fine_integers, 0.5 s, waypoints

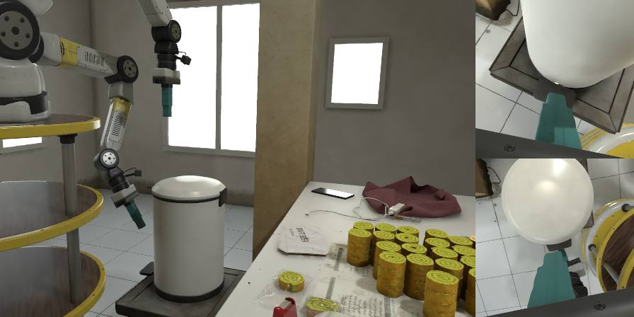R 517 115 903, 0 0 -100, -67 -75 0, 0. L 435 190 498, 40 -25 -88, -53 -85 1, 0. Camera 191 -1103 965, 43 89 -17, 90 -43 2
51708,11534,90321,29312,-11185,-12,0,43507,18988,49812,28098,-7984,6964,0

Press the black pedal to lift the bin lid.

51702,11549,90317,29308,-11177,-21,28,44191,18206,41533,28137,-7964,6938,20
